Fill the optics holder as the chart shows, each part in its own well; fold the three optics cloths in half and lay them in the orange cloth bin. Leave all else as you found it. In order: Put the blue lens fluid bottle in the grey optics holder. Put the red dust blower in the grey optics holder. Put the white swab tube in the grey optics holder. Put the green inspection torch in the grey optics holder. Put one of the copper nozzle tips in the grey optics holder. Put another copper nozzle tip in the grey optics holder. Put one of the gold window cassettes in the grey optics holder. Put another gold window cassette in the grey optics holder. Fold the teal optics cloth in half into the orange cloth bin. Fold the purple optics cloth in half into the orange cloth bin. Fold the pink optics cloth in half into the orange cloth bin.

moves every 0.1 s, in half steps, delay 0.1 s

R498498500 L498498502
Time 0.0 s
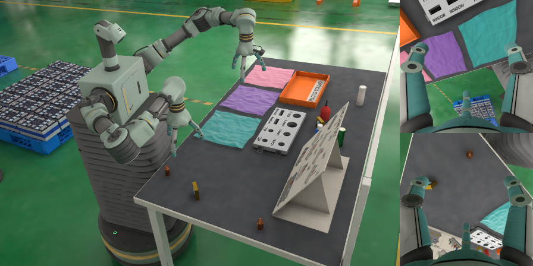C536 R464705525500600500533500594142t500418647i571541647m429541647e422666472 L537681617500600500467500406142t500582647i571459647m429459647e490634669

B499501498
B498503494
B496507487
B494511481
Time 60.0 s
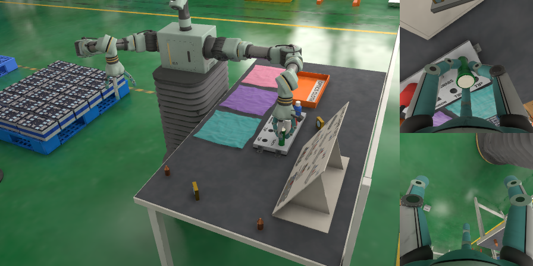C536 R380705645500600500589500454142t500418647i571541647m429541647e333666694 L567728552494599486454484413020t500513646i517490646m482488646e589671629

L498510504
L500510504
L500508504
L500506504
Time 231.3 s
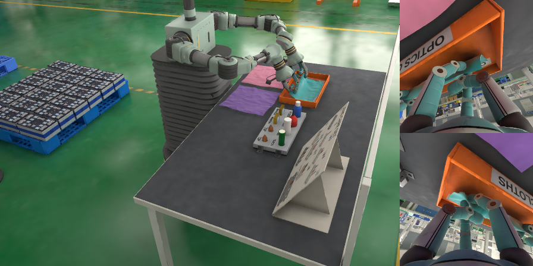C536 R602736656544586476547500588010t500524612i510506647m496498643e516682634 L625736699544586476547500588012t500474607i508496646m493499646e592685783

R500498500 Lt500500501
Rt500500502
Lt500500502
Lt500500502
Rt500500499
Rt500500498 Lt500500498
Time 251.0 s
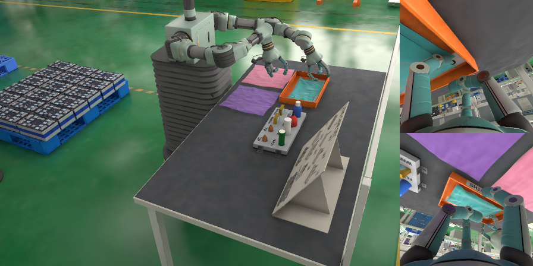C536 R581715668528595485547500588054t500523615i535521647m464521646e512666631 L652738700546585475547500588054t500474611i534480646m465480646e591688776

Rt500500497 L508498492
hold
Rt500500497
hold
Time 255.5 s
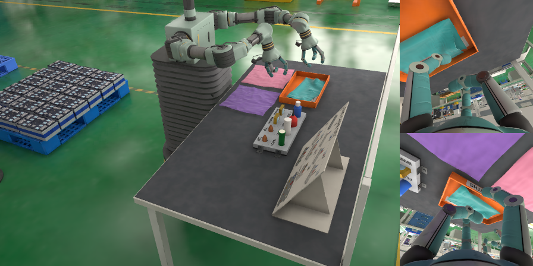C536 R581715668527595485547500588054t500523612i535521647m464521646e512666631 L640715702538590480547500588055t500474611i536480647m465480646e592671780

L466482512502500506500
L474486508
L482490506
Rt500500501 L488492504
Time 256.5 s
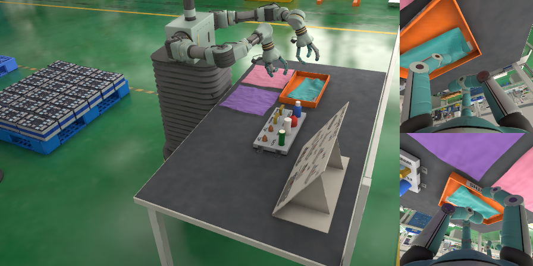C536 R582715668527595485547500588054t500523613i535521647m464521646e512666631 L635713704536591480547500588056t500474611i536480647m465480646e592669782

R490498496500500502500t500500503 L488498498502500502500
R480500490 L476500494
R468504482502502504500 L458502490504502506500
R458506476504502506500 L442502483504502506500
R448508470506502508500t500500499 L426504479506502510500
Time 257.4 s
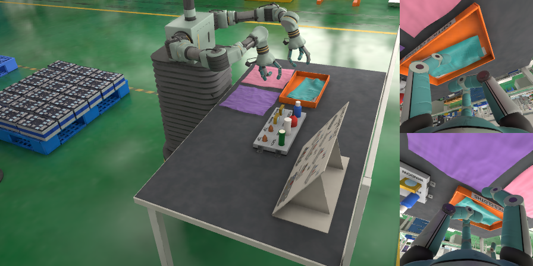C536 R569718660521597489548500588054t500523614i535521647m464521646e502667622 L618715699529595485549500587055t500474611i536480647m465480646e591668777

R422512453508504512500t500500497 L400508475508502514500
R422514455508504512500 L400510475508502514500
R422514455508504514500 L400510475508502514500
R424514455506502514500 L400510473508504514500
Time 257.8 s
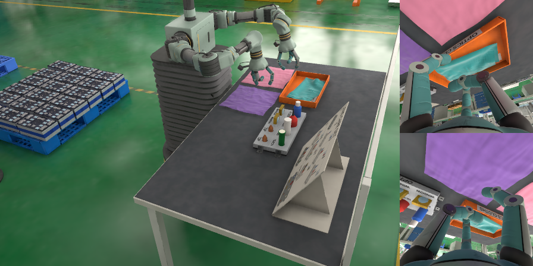C536 R559720654515598492550499587054t500523612i535521647m464521646e494669617 L604716696522597488550499587056t500474611i536480647m465480646e590668773

R424514455506502514500 L402512473508504514500
R424516455506502512500 L402518475508504514500
R424520455506502512500t500500501 L404524477508502514500
R430530459506502512500 L406532479506502514500
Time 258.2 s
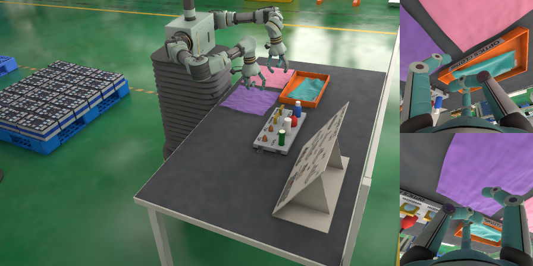C536 R547723647508600495551500586054t500523611i535521647m464521646e483670612 L589719691515599492552499586055t500474611i536480647m465480646e588668766

R436540463506502510500t500500502 L410542479506502514500
R446550470504502508500t500500502e450520486 L416552483506500512500
R456554476504502506500t500500502e462526490 L422556485506500512500
R468554484t500500503e474526494 L430556487506500510500
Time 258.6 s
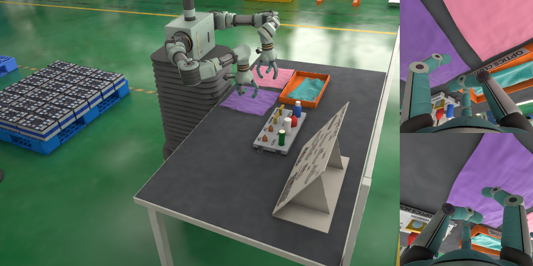C536 R536729640503600499552500586054t500523613i535521647m464521646e473673609 L574725688508600495552500585056t500474611i536480647m465480646e586673759

R476550490 L438550489506500510500
R484544494500500502500 L448542492
R488536496 L460532494504500506500
R492526498t500500499 L470522496502500504500
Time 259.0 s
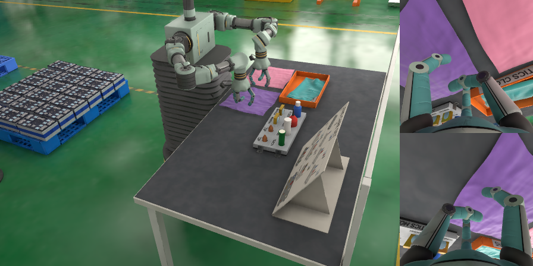C536 R531738638501600500552500585054t500523616i535521647m464521646e468678607 L563734685502600499552500585055t500474611i536480647m465480646e583681752

R494518500t500500498 L480514498
L488508500500500502500
hold
R498498502500500500500
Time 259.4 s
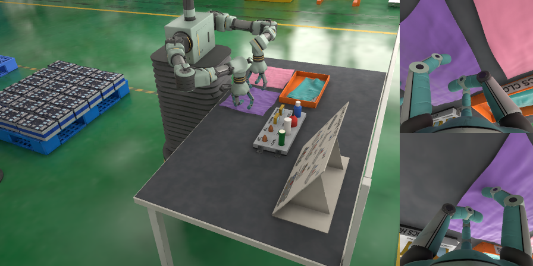C536 R531742637500600500552500585054t500523614i535521647m464521646e467679607 L560737685500600500552500585056t500474611i536480647m465480646e582683751

Rt500500497
hold
hold
hold
hold
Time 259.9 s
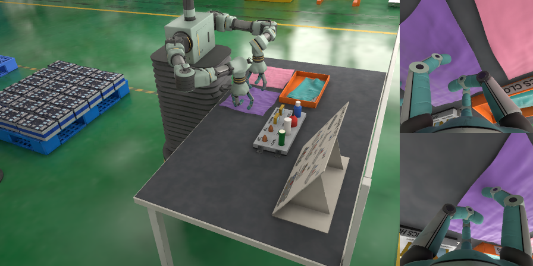C536 R530742637500600500552500585054t500523611i535521647m464521646e467679607 L560737685500600500552500585056t500474611i536480647m465480646e582683751

hold
Rt500500501
hold
R500496504t500500502 L502498504
Rt500500502
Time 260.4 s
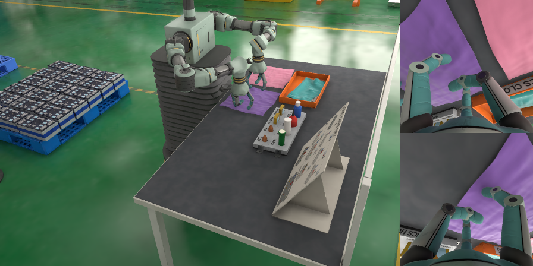C536 R531742637500600500552500585054t500523612i535521647m464521646e467679607 L560737685500600500552500585055t500474611i536480647m465480646e582683751

Rt500500502
Rt500500502
R500498502t500500503
hold
hold
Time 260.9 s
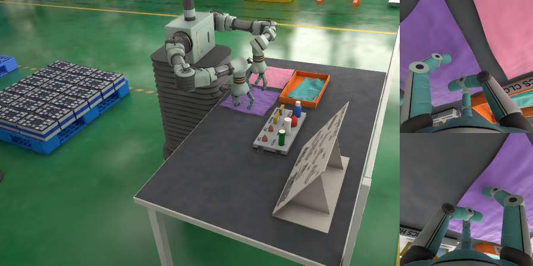C536 R531741637500600500552500585054t500523616i535521647m464521647e467679607 L560737685500600500552500585055t500474611i536480647m465480646e583683751

Rt500500498
R500500504
hold
R500502502t500500499
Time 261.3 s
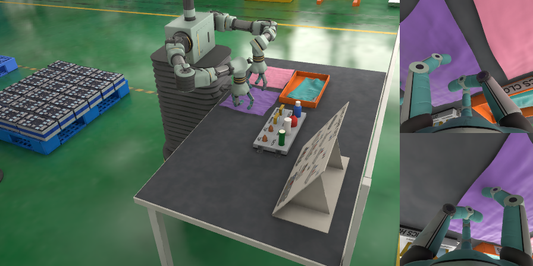C536 R531742637500600500552500585054t500523615i535521647m464521646e467680607 L560737685500600500552500585056t500474611i536480647m465480646e583683751

R498502502t500499497
R498504502t500499498
Rt500499497
R498504502t500500498
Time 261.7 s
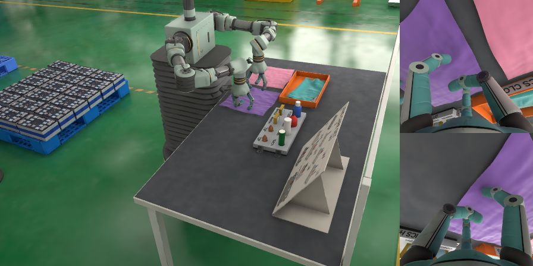C536 R531743637500600500552500585054t500523612i535521647m464521646e467680607 L560737685500600500552500585055t500474611i536480647m465480646e583683751

hold
R500504502
R500502502
hold
Rt500500501
Rt500500502
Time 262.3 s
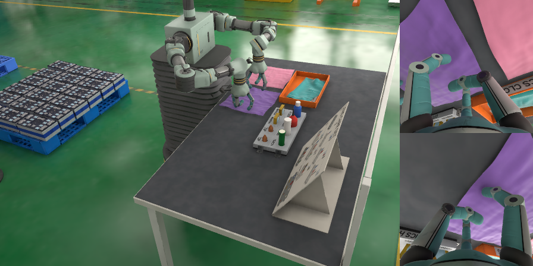C536 R531743637500600500552500585054t500523610i536520646m465520646e467680607 L560737685500600500552500585055t500474611i536480647m465480646e582683751

Rt500500502
Rt500500502
Rt500500502
Rt500500503
Rt500500503
Ri493496502m507496502
Ri494497502m506496502
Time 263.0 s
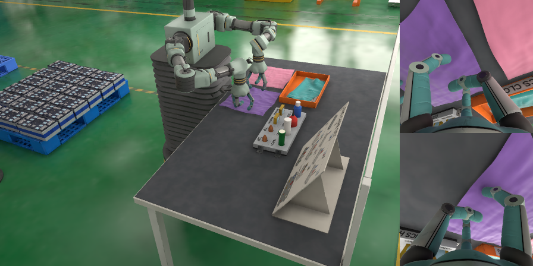C536 R531743637500600500552500585054t500523616i536520647m465520647e467680607 L560737685500600500552500585055t500474611i536480647m465480646e582683751

Rt500500498i494497502m506496502
Ri493497502m507497502
Ri493497502m507497502
Rt500500499i492497502m508496501
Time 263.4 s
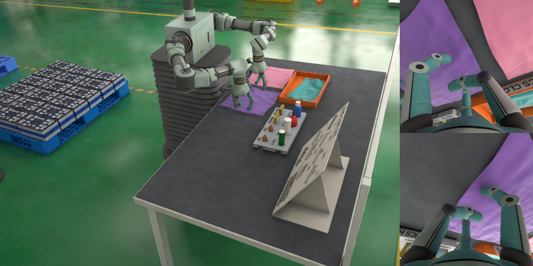C536 R531742638501600500552499585052t500523614i535519650m466518650e467680607 L560737685500600500552500585056t500474611i536480647m465480646e582683751

Rt500500497i490496501m510495500
Ri488495500m512494499
Rt500500497i487495499m512494499
Rt500500498i487494498m512494498
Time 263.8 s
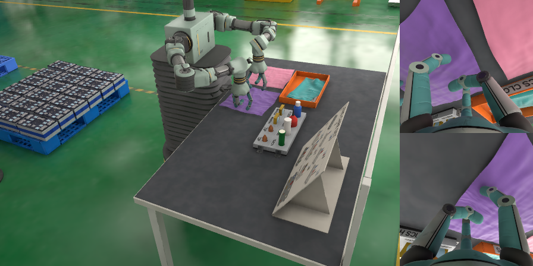C536 R531742638500600501552499585045t500523611i533518651m474514651e467680607 L560737685500600500552500585055t500474611i536480647m465480646e582683751

Ri487494498m512494498
Rm512494497
Rt500500501m511494497
Rm511494496
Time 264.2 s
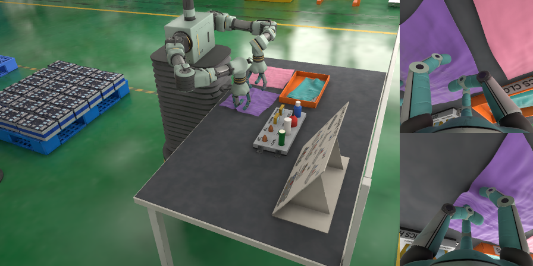C536 R531742638500600502552499585035t500523610i532518651m486508648e467680607 L560737685500600500552500585056t500474611i536480647m465480646e582683751

Ri488493498m508495497
Rt500500501
Rt500500502
Rt500500503
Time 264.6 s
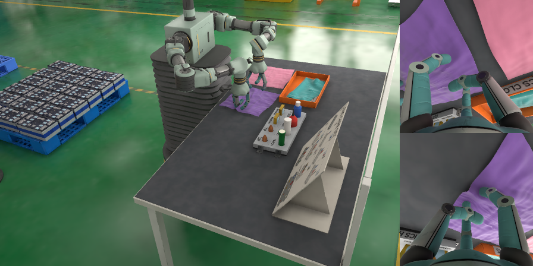C536 R531742638499600502552499585029t500523613i532518651m494503645e467680607 L560737685500600500552500585056t500474611i536480647m465480646e582683751

Rt500500503
Rt500500503
hold
Rt500500502
hold
R502508496
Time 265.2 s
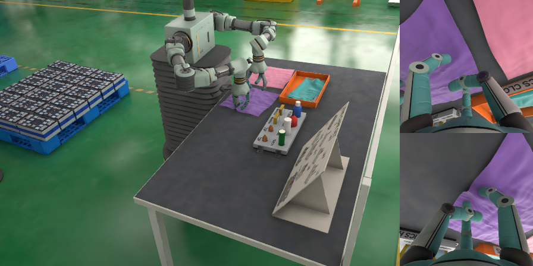C536 R531742638499600502552499585029t500523616i532518651m494503645e467680607 L560737685500600500552500585055t500474611i536480647m465480646e582683751

R506506494
R508506492
R512506490
R512506490i487494498
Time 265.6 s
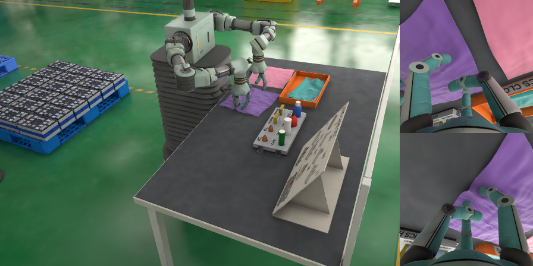C536 R531742638499600502552499585030t500523616i534518652m494503645e468680608 L560737685500600500552500585056t500474611i536480647m465480646e582683751

R514506490
R512506490
hold
hold
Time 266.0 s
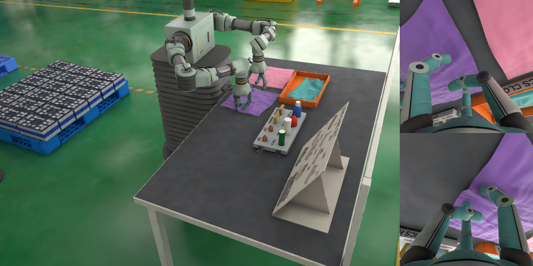C536 R533742637499600502552499585030t500523617i535516652m494503645e469680608 L560737685500600500552500585055t500474611i536480647m465480646e582683751

hold
hold
hold
Ri483494497
Ri484494497
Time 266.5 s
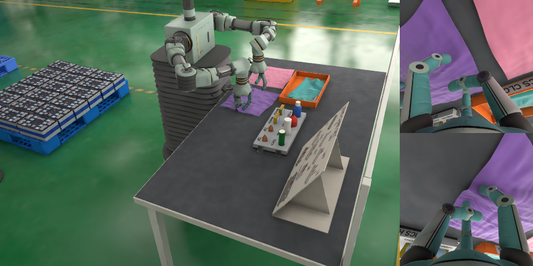C536 R533742637499600502552499585030t500523616i535516652m494503645e469680608 L560737685500600500552500585055t500474611i536480647m465480646e582683751

hold
hold
hold
hold
hold
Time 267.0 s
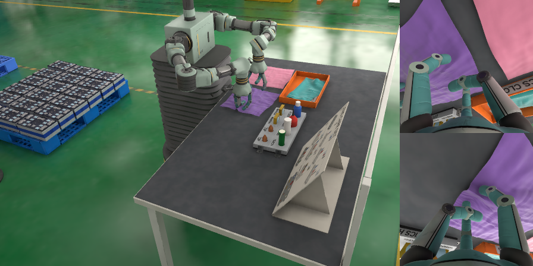C536 R533742637499600502552499585029t500523616i534516651m494503645e469680608 L560737685500600500552500585056t500474611i536480647m465480646e582683751

hold
hold
hold
R502504496
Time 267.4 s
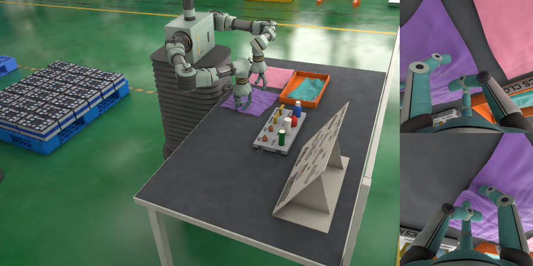C536 R533742637499600502552499585029t500523617i534516651m494503645e469680608 L560737685500600500552500585055t500474611i536480647m465480646e582683751

hold
hold
R502502498i485495497
Ri486495497
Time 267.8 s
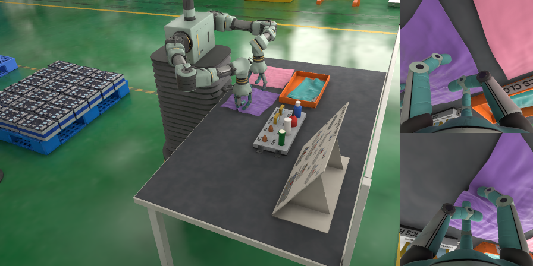C536 R533742636499600501552499585024t500523616i527514650m494503645e469680608 L560737685500600500552500585056t500474611i536480647m465480646e582683751

Ri487495498
Ri489495498
Ri489494498
Ri488494497
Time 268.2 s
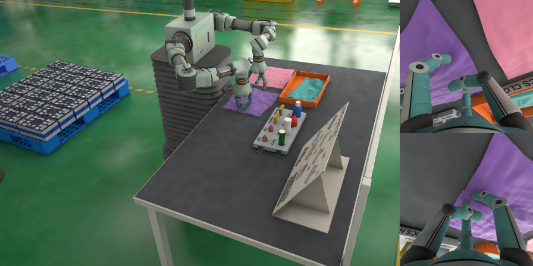C536 R533742636500600500552500585017t500523617i517510649m494503645e469680608 L560737685500600500552500585056t500474611i536480647m465480646e582683751

Ri489494496
Ri489494496
hold
Ri497499499
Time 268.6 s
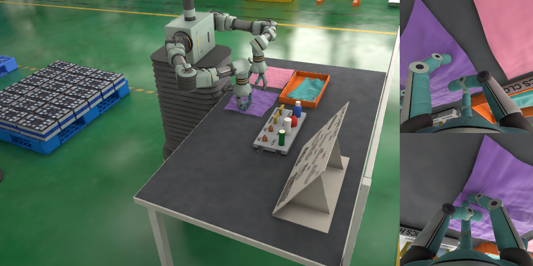C536 R533742636500600500552500585013t500523617i510506647m492502646e469680608 L560737685500600500552500585055t500474611i536480647m465480646e582683751

Ri494497497
Rt500500499
Rt500500498
Ri494497497
hold
Rt500500501
Rt500500501
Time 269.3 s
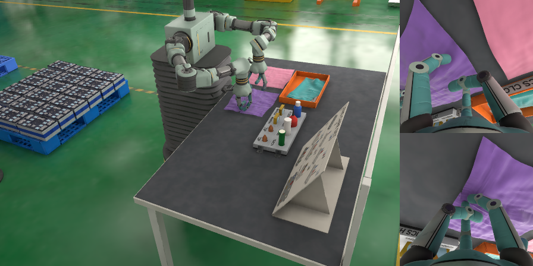C536 R533742636500600500552500585012t500523615i509505647m492502646e469680608 L560737685500600500552500585055t500474611i536480647m465480646e582683751

Rt500500497
Rt500500497
Rt500500497
hold
hold
